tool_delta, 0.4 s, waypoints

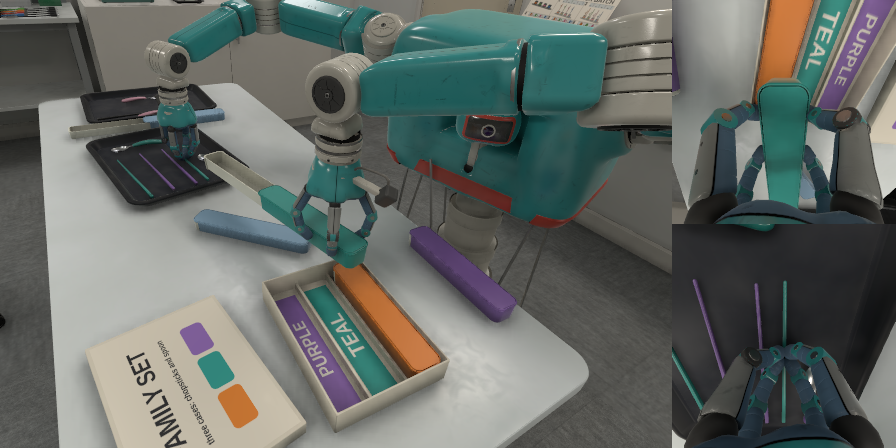R -340 439 895, -1 100 -1, 100 1 -8, 3, tips 0 -8 123, 9 0 123, 0 9 123, -8 0 123. L 16 354 485, 0 100 1, -2 1 -100, 56, tips 0 35 122, 35 0 122, 0 -35 123, -35 0 122. Base. Camera 455, 3 57 82, 100 -6 0

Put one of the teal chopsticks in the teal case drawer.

R500500487500500500497t500508495i489500494m500490494r511500494 L499500500500500500485t500473489i463502482m501538482r537502481 B500500500
